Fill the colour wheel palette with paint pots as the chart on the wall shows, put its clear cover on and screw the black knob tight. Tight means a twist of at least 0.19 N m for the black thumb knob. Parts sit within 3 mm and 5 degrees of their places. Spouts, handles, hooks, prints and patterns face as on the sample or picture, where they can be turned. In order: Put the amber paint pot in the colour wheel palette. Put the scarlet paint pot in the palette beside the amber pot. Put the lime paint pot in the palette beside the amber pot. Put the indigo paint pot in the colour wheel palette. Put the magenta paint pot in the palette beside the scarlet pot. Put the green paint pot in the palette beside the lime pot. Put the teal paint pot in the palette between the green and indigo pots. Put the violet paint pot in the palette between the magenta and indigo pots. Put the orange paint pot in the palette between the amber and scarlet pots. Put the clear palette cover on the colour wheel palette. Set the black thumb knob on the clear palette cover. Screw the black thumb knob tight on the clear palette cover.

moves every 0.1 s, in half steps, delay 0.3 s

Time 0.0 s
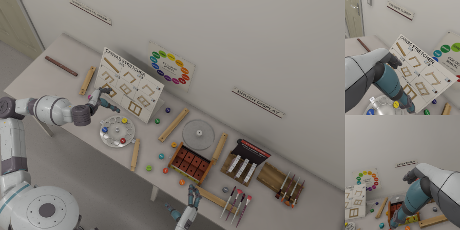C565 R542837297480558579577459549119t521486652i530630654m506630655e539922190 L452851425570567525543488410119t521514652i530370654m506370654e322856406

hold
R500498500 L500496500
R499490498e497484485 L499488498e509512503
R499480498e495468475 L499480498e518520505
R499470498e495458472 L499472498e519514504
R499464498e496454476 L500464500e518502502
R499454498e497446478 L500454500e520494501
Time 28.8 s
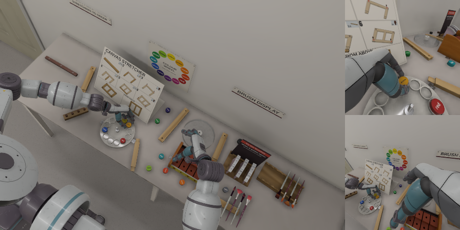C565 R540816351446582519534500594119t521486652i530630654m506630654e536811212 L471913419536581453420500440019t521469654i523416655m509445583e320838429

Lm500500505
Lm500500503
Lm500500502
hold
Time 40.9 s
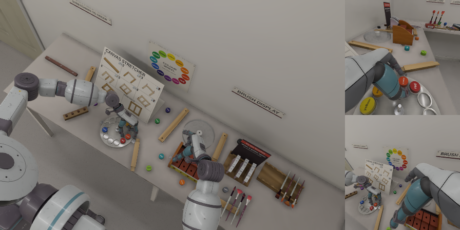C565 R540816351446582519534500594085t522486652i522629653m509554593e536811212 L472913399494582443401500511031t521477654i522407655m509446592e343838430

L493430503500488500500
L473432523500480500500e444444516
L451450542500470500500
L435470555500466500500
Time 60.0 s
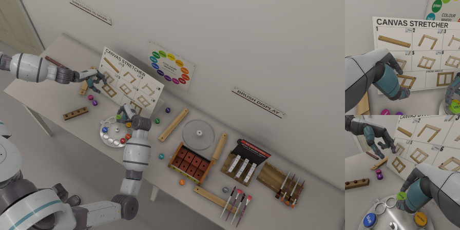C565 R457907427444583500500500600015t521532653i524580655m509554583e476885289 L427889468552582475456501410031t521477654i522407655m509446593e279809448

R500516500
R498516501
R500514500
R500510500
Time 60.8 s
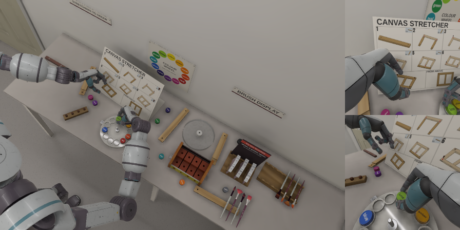C565 R457914426444583501502500600015t522531653i524579655m509554583e474887288 L427889468552582475456501410031t521477654i522407655m509446593e279809448

Rt500503500i500497500
Rt501500500i500499500
Rt500499500i500501500
hold
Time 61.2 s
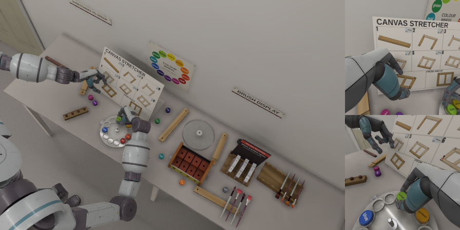C565 R457914426444583501502500600015t522531653i524579655m509554583e474887288 L427889468552582475456501410031t521477654i522407655m509446593e279809448

Rt500499500i500501500
Rt500499500i500501500
Rt500495500i499505500m500500501
Rt500493499i499510499m500499504
Rt499493499i498510499m500500506
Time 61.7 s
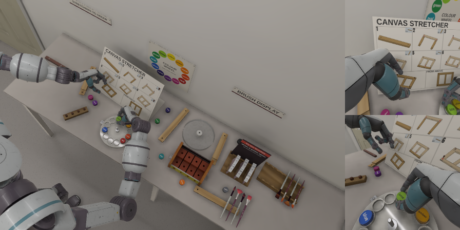C565 R457914426444583501502500600018t522530654i524581655m509554583e474887288 L427889468552582475456501410031t521477654i522407655m509446593e279809448

Rt500496500m500500507
Rt500499500m500501506
hold
Rt500501500
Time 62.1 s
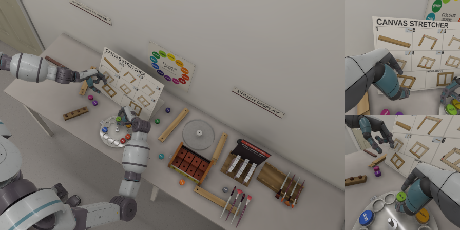C565 R457914426444583501502500600028t522524653i522590655m509554587e474887288 L427889468552582475456501410031t521477654i522407655m509446593e279809448

R500498500
R500490500
R502474499
R513454497500502500500
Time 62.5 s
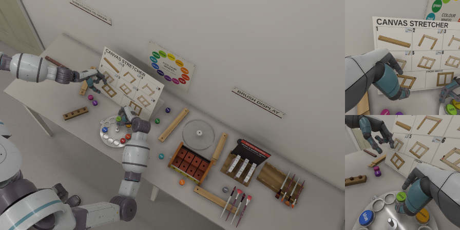C565 R457914426444583501502500600031t522523653i522593654m509554592e474887288 L427889468552582475456501410031t521477654i522407655m509446593e279809448

R534438491500506500500
R556430483501514502500
R572428477500522503500
R581432473500526503500
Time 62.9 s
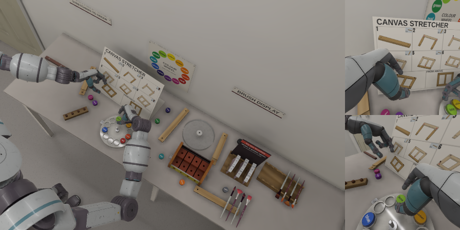C565 R458909426444583501502500600030t522523653i522593654m509554592e475886288 L427889468552582475456501410031t521477654i522407655m509446593e279809448

R587436473500528503500
R588440472500530503500
R589442474500530503500
R593446478500530503500
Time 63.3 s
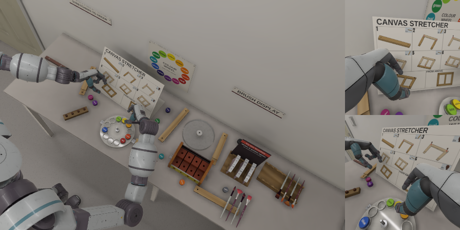C565 R474892422444582511519500598030t522523653i522593654m509554592e482882282 L427889468552582475456501410031t521477654i522407655m509446593e279809448

R598456487501530502500
R601476503501530502500e521480494
R600502522501530502500
R591528539500530500500
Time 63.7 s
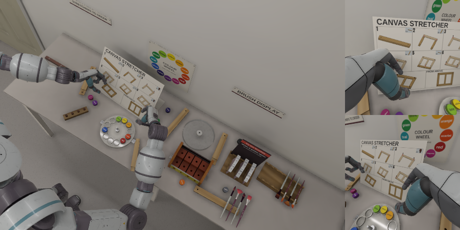C565 R493880417446581523540500592030t522523653i522593654m509554592e487878275 L427889468552582475456501410031t521477654i522407655m509446593e279809448

R577548553500530500500
R566560559501532502500
R559568563501532502500
R558572561502532499500
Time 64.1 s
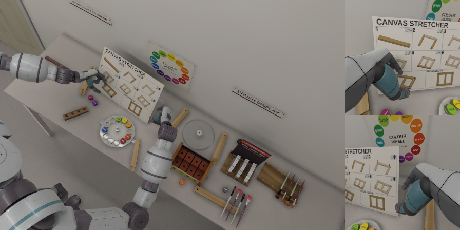C565 R513882423451580535558500581030t522523653i522593654m509554592e490875277 L427889468552582475456501410031t521477654i522407655m509446593e279809448

R555574561502532499500
R550578555502530499500
R540578550502524499500
R529570536500518497500
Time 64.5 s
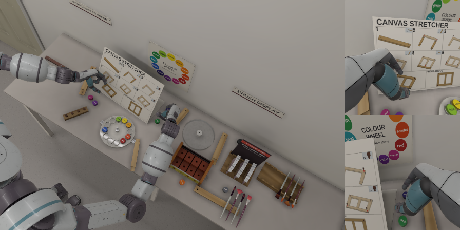C565 R527895436458579545574501567030t522523653i522593654m509555592e486877288 L427889468552582475456501410031t521477654i522407655m509446593e279809448

R512558518500510497500
R502538506
R498518501
hold
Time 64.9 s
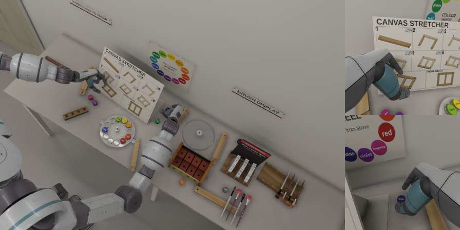C565 R535909445465578551583501555030t522523653i522593654m509555592e480878298 L427889468552582475456501410031t521477654i522407655m509446593e279809448

hold
hold
hold
R497508505t500502500i500499500
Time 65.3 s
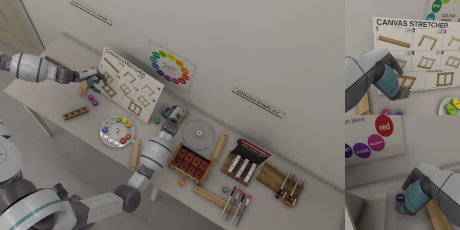C565 R535912445466579552584500555030t522523653i522593654m509555592e479879299 L427889468552582475456501410031t521477654i522407655m509446593e279809448

R495516509t500505500i501496500
R495520509
R498516504t500504500i501496500
R498510501t500504500i500496500
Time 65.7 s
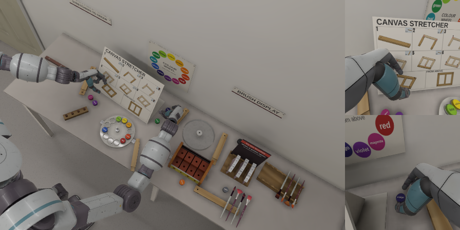C565 R535913446466579552584500555029t522524653i522592654m509555592e478879299 L427889468552582475456501410031t521477654i522407655m509446593e279809448

R500506500
Rt500504500i500497500
R500500500t499504500i500496500
hold
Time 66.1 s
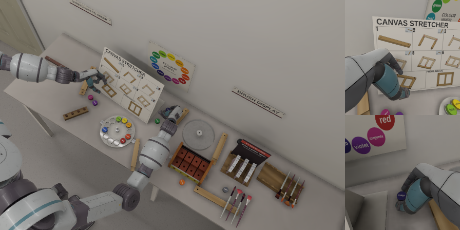C565 R534916447466579552584500555023t522528653i523588654m509555592e477880301 L427889468552582475456501410031t521477654i522407655m509446593e279809448

Rt499504500i500496500
Rt500504500i500496500
Rt500502500i500499500
Rt501503499i501497499m500500497
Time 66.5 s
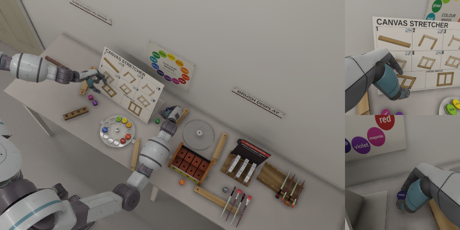C565 R534916447467579552584500555016t521533653i523584655m509555592e477879301 L427889468552582475456501410031t521477654i522407655m509446593e279809448

Rm500499496
Rt501506499i501494499
Rm500500496
Rm500500496
R500496500t500505499m500500496
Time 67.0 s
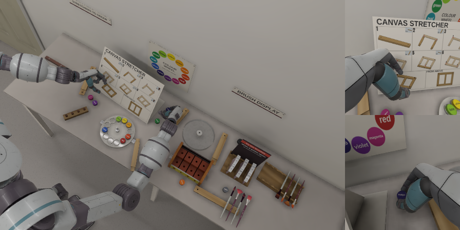C565 R534917447467579552584500555014t521534653i523583654m509554589e477880301 L427889468552582475456501410031t521477654i522407655m509446593e279809448

R500482500m500500497
R500464497
R496444485499500498500e518492478
R488434466496498498500
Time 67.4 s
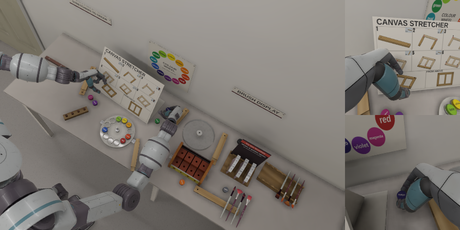C565 R534916447466579552584500555014t521534653i523583655m509554585e477880301 L427889468552582475456501410031t521477654i522407655m509446593e279809448

R476440439492494496500
R463460419491492495500
R442480416489490493500
R425486424488490492500
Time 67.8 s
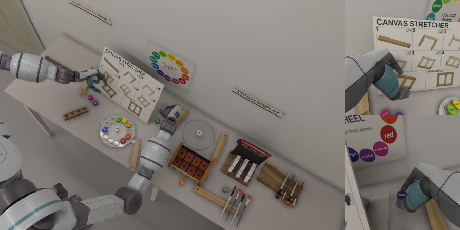C565 R533904442467580550584499555014t521534653i523583655m509554584e480879296 L427889468552582475456501410031t521477654i522407655m509446593e279809448

R414492436486488493500
R408496444488488494500
R405498446488488494500e495512447
R401498449489486493500e495510450
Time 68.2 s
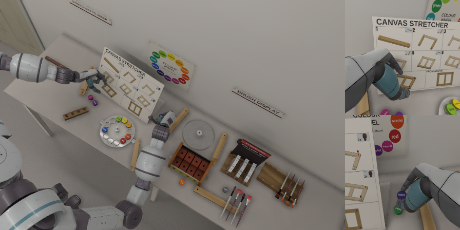C565 R522900427470585544581499559014t521534653i523583655m509554584e481883280 L427889468552582475456501410031t521477654i522407655m509446593e279809448

R404498449491484495500e495508453
R403500450492484496500e492510455
R403500450497484500500
R401500449501484504500
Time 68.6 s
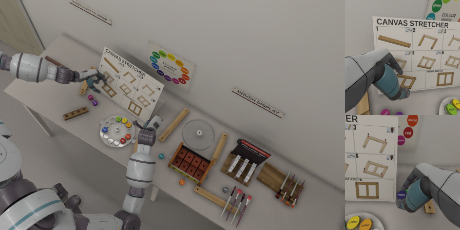C565 R501899414472590534575499566014t521534653i523583655m509554584e480886269 L427889468552582475456501410031t521477654i522407655m509446593e279809448

R406500448505488509500
R404500449510492512500
R401506454511494514500
R398508464511494514500
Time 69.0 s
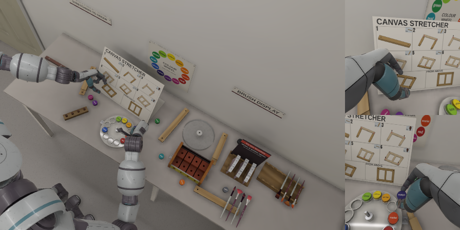C565 R481899403469590530568499573014t521534653i523583655m509554584e476889258 L427889468552582475456501410031t521477654i522407655m509446593e279809448

R397512478510496515500e452526464
R398518493509496514500
R407528506507498512500
R422536512508498509500
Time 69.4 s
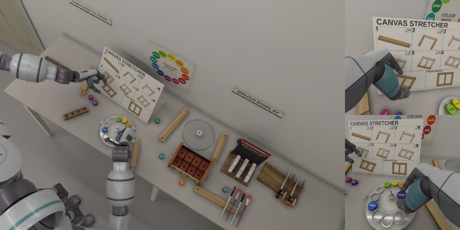C565 R463900395461585535566499575014t521534653i523583655m509554584e467894246 L427889468552582475456501410031t521477654i522407655m509446593e279809448

R451540509
R480536504
R496522501t502505499i500495499m500501499
hold
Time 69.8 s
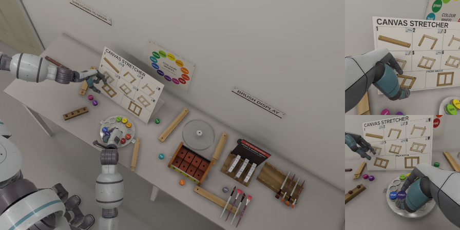C565 R441906396453579540564500577014t521534653i523582655m509554584e456901244 L427889468552582475456501410031t521477654i522407655m509446593e279809448

hold
hold
R496508501
R494514502500498500500
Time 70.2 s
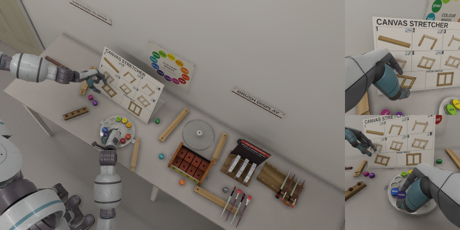C565 R440910396453579540564500577014t522534653i523583655m509555583e453902242 L427889468552582475456501410031t521477654i522407655m509446593e279809448

R496514501
R500510500
R500510500
R500508500
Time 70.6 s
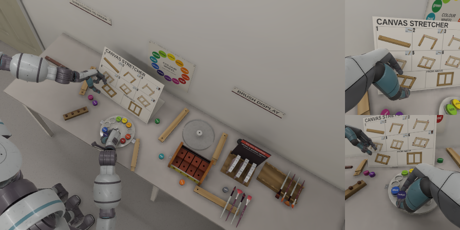C565 R439912396452579539564500577014t522534653i523583655m509555583e452903242 L427889468552582475456501410031t521477654i522407655m509446593e279809448

hold
hold
R500500500
Rt500505499
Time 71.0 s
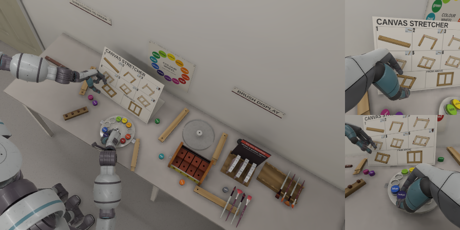C565 R439913396452579539563500577014t522534653i523583655m509555583e452903242 L427889468552582475456501410031t521477654i522407655m509446593e279809448

hold
R500502500
hold
R500502500
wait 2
Rt500502500i501497500
